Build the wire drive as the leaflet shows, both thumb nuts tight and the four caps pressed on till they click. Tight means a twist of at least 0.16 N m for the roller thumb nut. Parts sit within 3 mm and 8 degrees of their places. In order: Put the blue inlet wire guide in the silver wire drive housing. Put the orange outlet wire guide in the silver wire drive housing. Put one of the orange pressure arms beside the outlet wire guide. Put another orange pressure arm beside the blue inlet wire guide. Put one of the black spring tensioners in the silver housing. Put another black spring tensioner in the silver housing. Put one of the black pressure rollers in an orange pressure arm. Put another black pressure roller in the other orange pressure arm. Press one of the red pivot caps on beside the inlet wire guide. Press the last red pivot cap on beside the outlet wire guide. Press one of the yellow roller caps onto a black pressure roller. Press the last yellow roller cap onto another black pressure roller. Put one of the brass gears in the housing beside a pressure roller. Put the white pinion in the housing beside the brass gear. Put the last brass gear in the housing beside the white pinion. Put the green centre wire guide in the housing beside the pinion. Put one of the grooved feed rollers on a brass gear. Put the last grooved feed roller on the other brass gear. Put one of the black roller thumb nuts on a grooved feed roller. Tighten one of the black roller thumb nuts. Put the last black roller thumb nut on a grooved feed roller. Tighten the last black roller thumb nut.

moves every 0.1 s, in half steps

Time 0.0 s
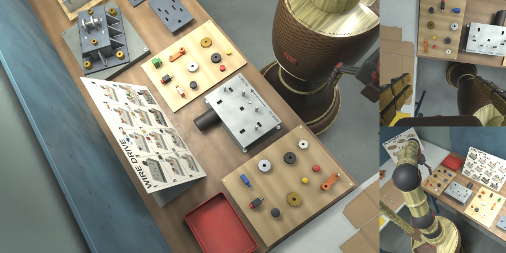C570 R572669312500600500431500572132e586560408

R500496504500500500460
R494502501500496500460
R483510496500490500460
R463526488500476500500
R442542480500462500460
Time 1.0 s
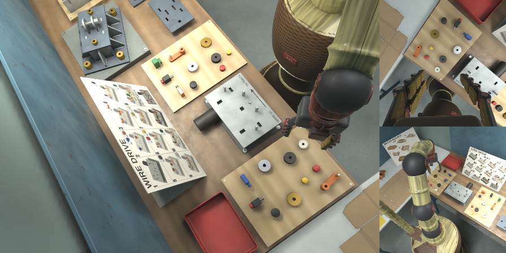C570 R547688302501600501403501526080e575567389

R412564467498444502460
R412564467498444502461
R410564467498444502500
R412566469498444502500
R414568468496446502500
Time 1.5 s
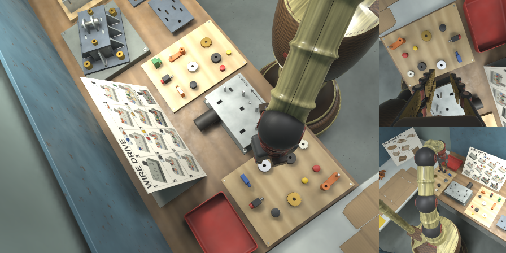C570 R523707291501600501404501472032e562579372

R425576471496452502500
R435584476498458502500
R452592483498468502500
R467594489498478502500
R483580494498488502500
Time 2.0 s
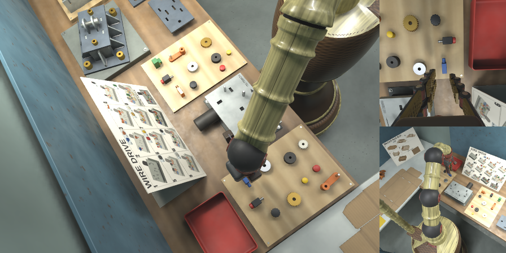C570 R509731286501600501416502445032e550595359

R494554499
R500526502
hold
hold
hold
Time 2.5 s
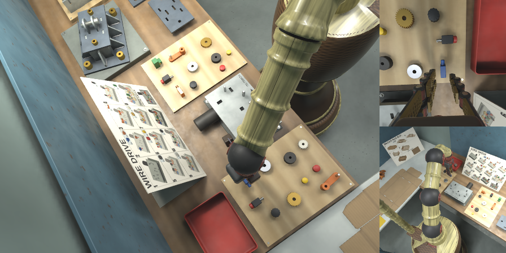C570 R509736286500600501417501445032e548599356

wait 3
R500494504
hold
R500494504
hold
hold
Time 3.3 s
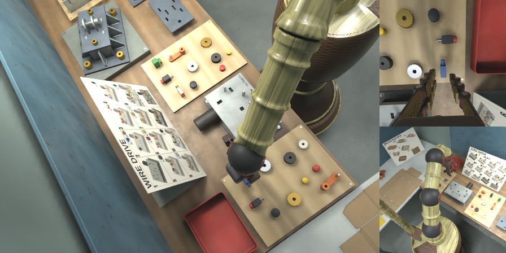C570 R509736286500600501417500445032e548599357

R500504502
R500514502
R500524502
R498530502500498500500
R498526504
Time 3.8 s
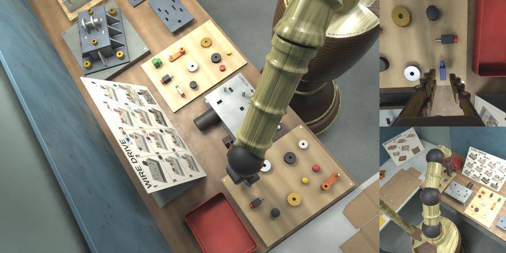C570 R509741285500600501417501444032e547602355

R500518504
hold
R502500504
hold
R500498502500500500475
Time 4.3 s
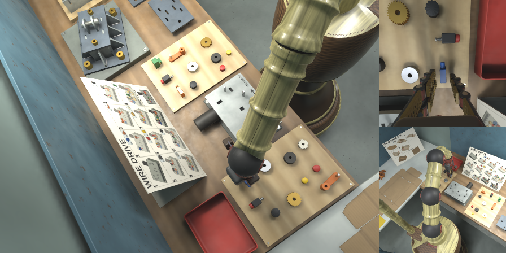C570 R509744286500600501417501444032e547603354

hold
hold
hold
hold
hold
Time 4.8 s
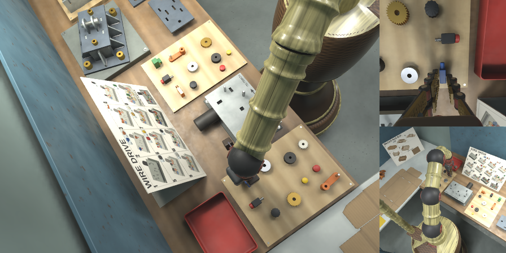C570 R509744286500600501417501444014e546603354

R500496504
hold
hold
hold
hold
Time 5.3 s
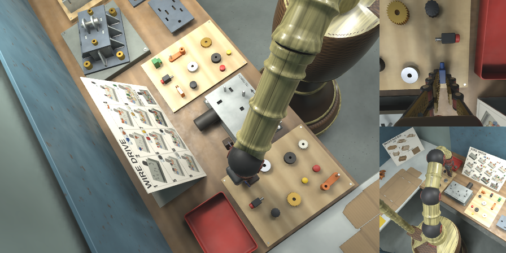C570 R509744286500600501417501444013e546603354

hold
R500486502
R500472504
R504450516
R509436531
R518428558
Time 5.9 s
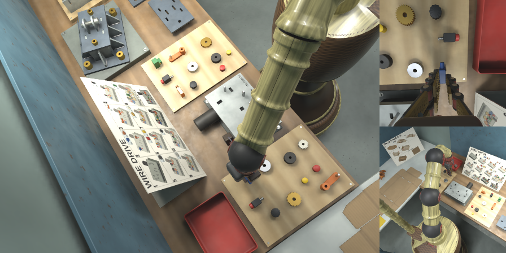C570 R510736288500600500417500444013e549597358

R526430582
R530430595
R530430597
R530430595
R530436595
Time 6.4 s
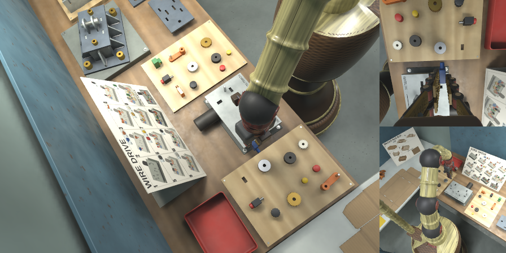C570 R517719310500600500417500444013e557579378

R530456597
R530488597
R523536570
R512572539
R503572514
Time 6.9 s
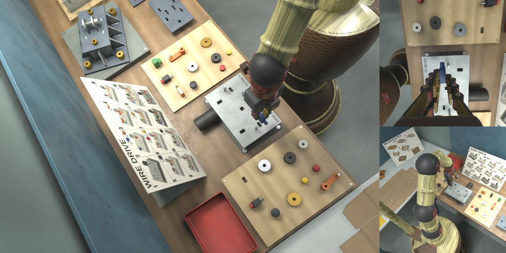C570 R523718329500600500417500444013e561574388

R500548504
R500516502
hold
hold
hold
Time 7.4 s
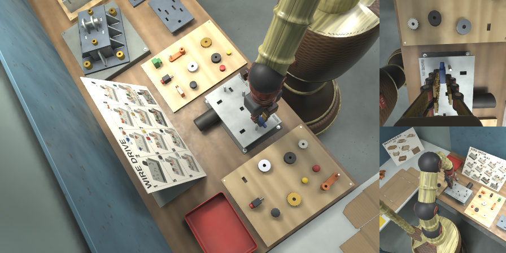C570 R523727330500600501417501444013e559576385

R500506502
R502514504498500500500
R502514504
R502508504
R500504504
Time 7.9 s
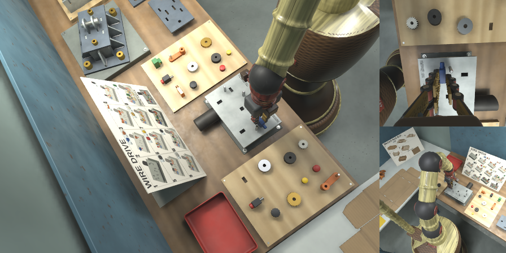C570 R523730330500600500417500444013e558578384

R500504504
R500504502
R500506502
R500512502
R500514502
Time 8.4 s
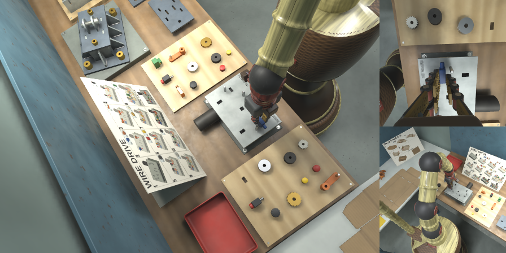C570 R523731330500600500417500444013e558578383

R500516502
hold
hold
hold
R500498504500500500510
